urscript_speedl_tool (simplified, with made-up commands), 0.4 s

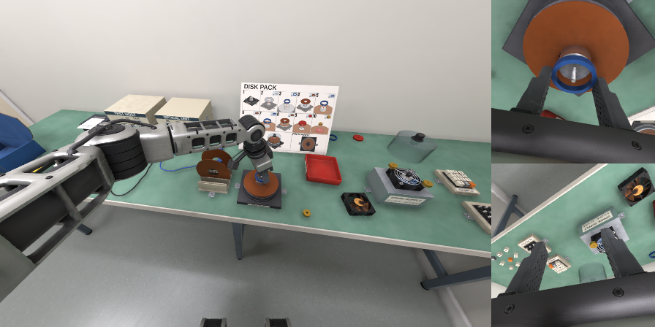R 513 231 114, 14 96 26, -88 0 48, 64. L 61 448 383, 23 97 9, -35 0 94, 49. Base. Head 0 46. Camera 535, 0 72 70, 100 0 0

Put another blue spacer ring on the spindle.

right: speedl(in_tool([0.000, 0.000, 0.000, 0.00, 0.00, 0.00]), a=5)
right: rq_move(108)
left: speedl(in_tool([0.009, -0.001, 0.018, 0.00, 0.00, 0.00]), a=5)
left: rq_move(165)
set_base([0.000, 0.000, 0.000])
set_head([0.00, 0.00])
